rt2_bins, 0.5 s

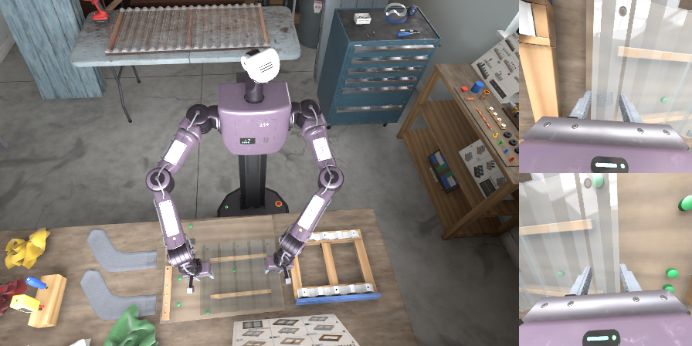R 585 -250 44, -1 22 -97, 2 -97 -22, 51. L 579 46 45, 0 -22 -97, 2 -97 22, 51. Base. Camera 1003 -69 1404, -57 6 -82, 8 100 2

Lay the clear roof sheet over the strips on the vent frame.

0 128 128 148 128 128 128 158 128 129 149 128 128 128 160 128 128 128
